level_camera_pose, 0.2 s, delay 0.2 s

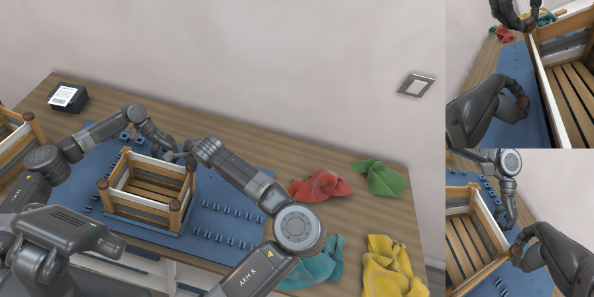R -12 806 588, -3 100 0, -26 -1 96, 28, tips 14 24 124, 24 67 126, 6 67 125, -10 43 56, -22 41 51. L -110 930 677, 0 97 -26, -100 0 -1, 29, tips 15 -23 124, 24 -67 125, 7 -68 125, -10 -40 61, -21 -40 55. Base. Camera 1003, 9 77 63, 99 -11 0
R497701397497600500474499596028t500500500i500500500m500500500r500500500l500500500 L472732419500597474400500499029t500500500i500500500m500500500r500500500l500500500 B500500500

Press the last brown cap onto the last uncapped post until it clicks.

R497702397497600500474499596012t501513497i499494498m500495498 L472707419500597474400500499014t501490498i500504498m500505498r500499496l500499497
